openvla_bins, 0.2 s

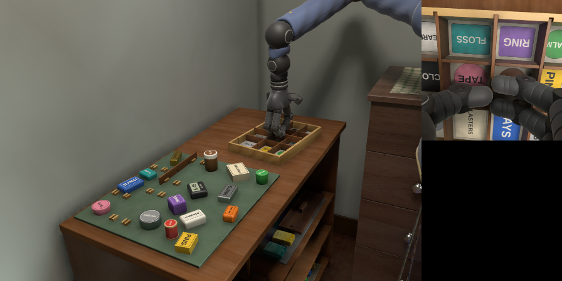R 256 -25 1396, 10 90 43, -65 39 -65, 0, tips 0 -11 159, 15 9 160, -15 9 160. Camera 597, -7 -91 -40

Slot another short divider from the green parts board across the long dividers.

128 131 130 128 128 128 0 128 128 128 128 128 128 128 128 128
